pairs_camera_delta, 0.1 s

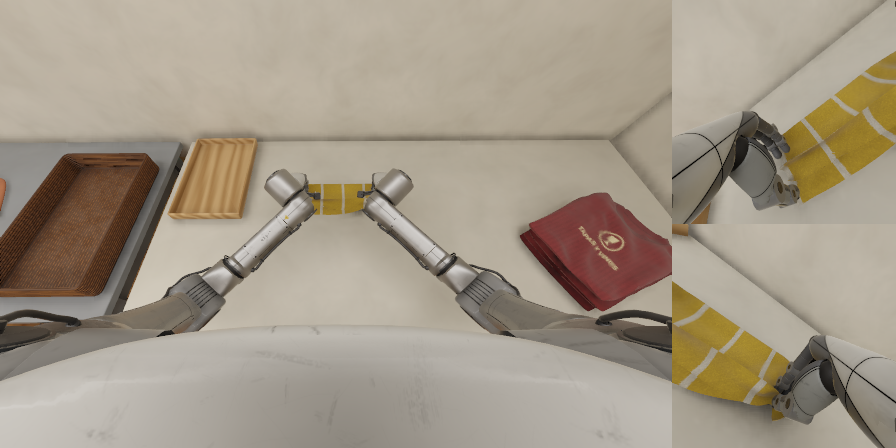R 141 -94 862, 0 49 87, 2 -87 49, 0, tips 16 36 134, 23 49 134, 6 52 135, -11 51 131. L -118 -90 854, 0 49 87, -3 87 -49, 48, tips 13 -18 134, 25 -83 135, 6 -83 136, -11 -83 132. Base. Head 0 60. Camera 740, 0 -49 -87

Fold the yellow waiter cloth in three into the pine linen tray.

R: position x=+0 y=+0 z=+0 thumb thumb_x=+2 thumb_y=+20 thumb_z=-7 index index_x=-2 index_y=-9 index_z=-4 middle middle_x=+0 middle_y=-6 middle_z=-3 ring ring_x=+0 ring_y=+0 ring_z=+0 | L: position x=+0 y=+6 z=-1 rotation rx=-0.1 ry=+0.0 rz=+0.0 grip=-1 thumb thumb_x=+0 thumb_y=+0 thumb_z=+0 index index_x=+0 index_y=+0 index_z=+0 middle middle_x=+0 middle_y=-1 middle_z=+0 ring ring_x=+0 ring_y=+1 ring_z=+0 | base forward=+0 left=+0 turn_left=+0.0 | head pan=-0.1 tilt=+0.0
